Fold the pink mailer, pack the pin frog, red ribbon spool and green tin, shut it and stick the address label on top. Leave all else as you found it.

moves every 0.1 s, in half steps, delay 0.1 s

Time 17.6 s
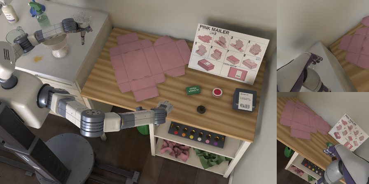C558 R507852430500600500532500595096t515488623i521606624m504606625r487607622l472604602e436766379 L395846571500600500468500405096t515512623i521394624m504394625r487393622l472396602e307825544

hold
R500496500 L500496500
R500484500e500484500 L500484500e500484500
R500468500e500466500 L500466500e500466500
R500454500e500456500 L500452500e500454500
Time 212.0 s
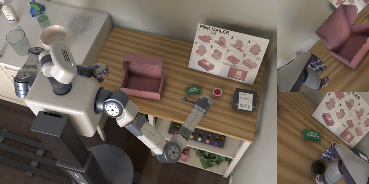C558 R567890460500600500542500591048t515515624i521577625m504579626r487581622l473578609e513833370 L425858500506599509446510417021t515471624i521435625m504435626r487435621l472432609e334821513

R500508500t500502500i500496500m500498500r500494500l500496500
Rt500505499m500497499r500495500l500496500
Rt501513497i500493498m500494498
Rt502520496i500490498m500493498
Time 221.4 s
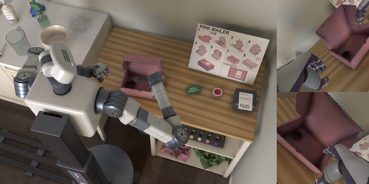C558 R501869482499599486510514599095t515491624i521602625m504602625r487603622l472600605e523830386 L425858500506599509446510417021t515471624i521435625m504435626r487435621l472432609e334821513

R605502476500508500500
R603502485502512498500
R601504494502520498500
R601506502503526497500
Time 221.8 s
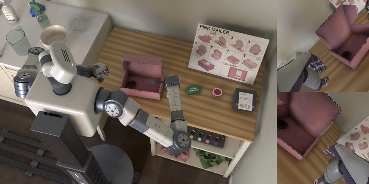C558 R521869477498599487514514598095t515491624i521602625m504602625r487603622l472600605e524824378 L425858500506599509446510417021t515471624i521435625m504435626r487435621l472432609e334821513

R599506511503532495500
R598508515503536495500
R598508517505538495500
R596508517505538495500
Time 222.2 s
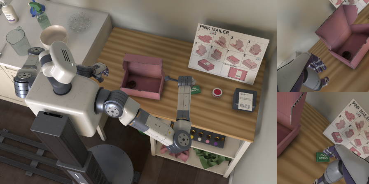C558 R546870479497599490537511592095t515491624i521602625m504602625r487603622l472600605e525824380 L425858500506599509446510417021t515471624i521435625m504435626r487435621l472432609e334821513

R596508517505538495500
R598508517505538495500
R598508517505538495500
R596508517505538495500
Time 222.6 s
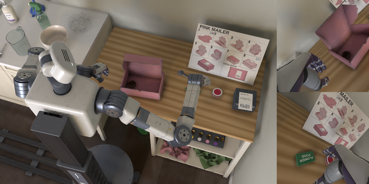C558 R567872483497600494562506578095t515491624i521602625m504602625r487603622l472600605e526826388 L425858500506599509446510417021t515471624i521435625m504435626r487435621l472432609e334821513

R592510516505536495500
R588512517505536495500
R575522514505530497500
R554536511503522497500
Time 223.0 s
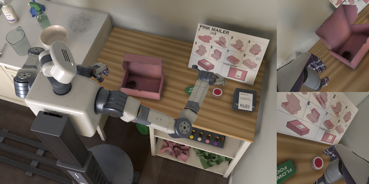C558 R587874486499600498581502559095t515491624i521602625m504602625r487603622l472600605e527829400 L425858500506599509446510417021t515471624i521435625m504435626r487435621l472432609e334821513

R530548508502512498500
R512560506
R500552502500502498500
R498528500
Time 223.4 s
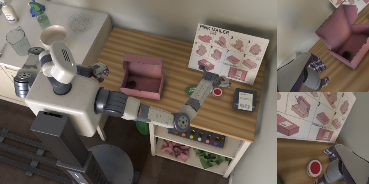C558 R595884488499600500587501550095t515491624i521602625m504602625r487603622l472600605e526832409 L425858500506599509446510417021t515471624i521435625m504435626r487435621l472432609e334821513

hold
hold
hold
R500514502t500512500i500488500m500488500r500489500l500490504
R502530502l500489504
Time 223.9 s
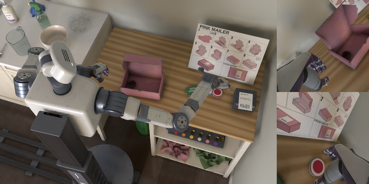C558 R595887488500600500587500549095t515491624i521602625m504602625r487603622l472600605e525833409 L425858500506599509446510417021t515471624i521435625m504435626r487435621l472432609e334821513

R502536502t500510499i500490499m500488500r500489500l500488503
R502532502t500509499i500490499m500488500r500489500l500489500
R500520502t500513500i500488500m500488500r500489500
Rt500514500i500487500m500488500r500489500
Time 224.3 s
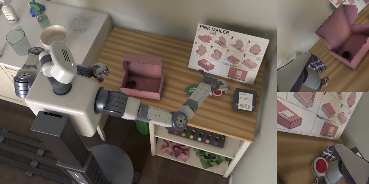C558 R595894489499600500587501549066t515506624i521587625m504587625r487588622l473582611e523835412 L425858500506599509446510417021t515471624i521435625m504435626r487435621l472432609e334821513

Rt500504500i500498500m499500500l499501499
Rt500509499i499497499m500500499r500495500l499500500
Rt501517497i499493499m500498499
Rt501520497i499489499m500495499
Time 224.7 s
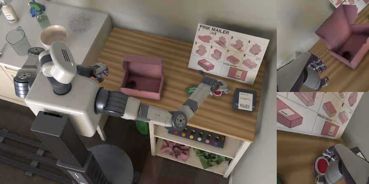C558 R595895489500600500587500549050t515515624i521579625m504580625r487577622l472579609e523835412 L425858500506599509446510417021t515471624i521435625m504435626r487435621l472432609e334821513

Rt501519497i500487499m500492499r500498500l500498500
Ri500486498m500491499r500496500l500496500
Ri500485498
Rt501519496
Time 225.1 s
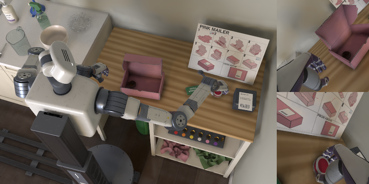C558 R595895489500600500587500549045t515518624i521578625m503579625r487574622l472575609e523835412 L425858500506599509446510417021t515471624i521435625m504435626r487435621l472432609e334821513

Rt501520496i499487498r500496499
hold
hold
R500476500r501499500
R500448500
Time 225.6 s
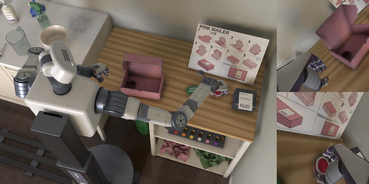C558 R595895489500600500587500549045t515518624i521577625m503578625r487572622l472574609e523835412 L425858500506599509446510417021t515471624i521435625m504435626r487435621l472432609e334821513

R498424498500498500500
R487418497500494500500
R462434494498486500500
R434458488497474503500e509480441
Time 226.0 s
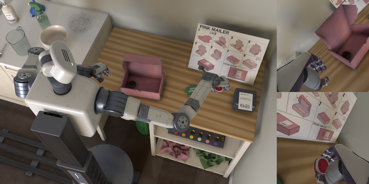C558 R595880488500600500586500551045t515518624i521577625m503578625r488573622l472574609e526831407 L425858500506599509446510417021t515471624i521435625m504435626r487435621l472432609e334821513

R415478484495466505500
R406486482495464505500
R402490483495462505500
R400490483495460505500
